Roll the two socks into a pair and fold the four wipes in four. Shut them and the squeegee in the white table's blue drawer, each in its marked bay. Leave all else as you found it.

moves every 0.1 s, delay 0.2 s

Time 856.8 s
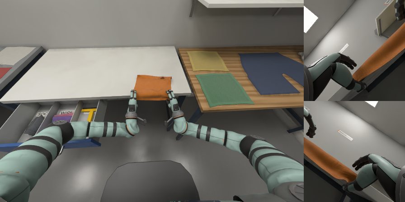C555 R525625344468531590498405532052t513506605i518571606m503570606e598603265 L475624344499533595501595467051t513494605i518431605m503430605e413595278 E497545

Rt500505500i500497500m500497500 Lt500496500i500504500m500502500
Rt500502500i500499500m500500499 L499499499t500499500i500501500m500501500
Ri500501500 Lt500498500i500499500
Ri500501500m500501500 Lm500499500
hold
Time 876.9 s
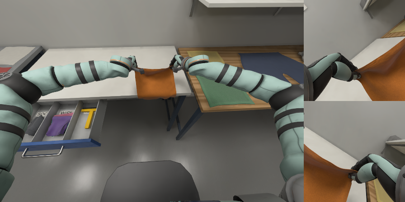C555 R529593374467588534495463593000t513535604i518543605m504541605e603559290 L478593372516591537505537407000t513467605i517459605m505461606e408553294 E497545

R499503520 L499503520
R499499521 L498499520
R498498517 L499498516
R499498511 L499497511
R500497504e494496504 L499497505
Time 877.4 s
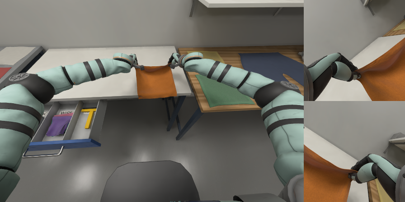C555 R529597386467588534495462593000t513535604i518543605m504541605e596561295 L477597383516591537505537407000t513467605i517459605m505461606e414555296 E497545

hold
R500498499
hold
hold
hold
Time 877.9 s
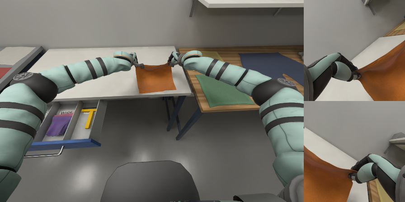C555 R529597388467588534496462593000t513535604i518543605m504541605e594559296 L477597386516591538505537407000t513467605i517459605m505461606e416555297 E497545

R500499495501500500500 L501499494501500500500
R501499490502500500500 L502499488503500500500
R503499487503500500500 L502499483504500501500e493503497
R503499485505500500500 L503500480504500501500e493504497
R503501483506499501500 L504501479505500500500e493509496
R504503483507499501500 L504503479507499500500e494513495
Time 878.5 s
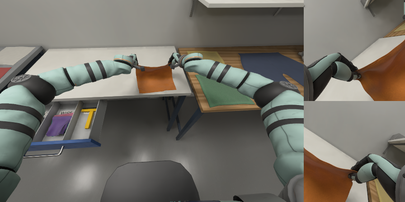C555 R529597385467587537496460591000t513535604i518543605m504541605e596561294 L478597381515590541505541409000t513467605i517459605m505462606e414556296 E497545

R504506484509498501500 L505506479509498501500
R504508484510498501500 L505508480510498501500
R504509483511498501500 L505509481511498501500
R504510484512498501500 L505510481511498501500
R504512484512499501500 L504511481511499501500
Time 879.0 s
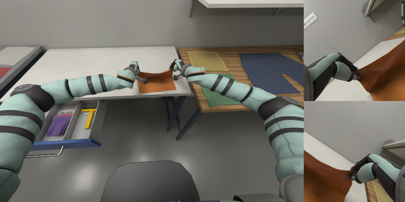C555 R531600377465580549494446584000t513535604i518542605m504541605e603571286 L481600371513583554506554416000t513467605i517459605m505462606e410564293 E497545

R503512484512499501500 L504513482512499501500e503522493
R503513485512499501500 L504514483512499501500
R503514486512499501500e494534475 L504514484512499501500
R503514486511499501500 L504514484511499501500
R502514487510498502500 L504514484510499501500
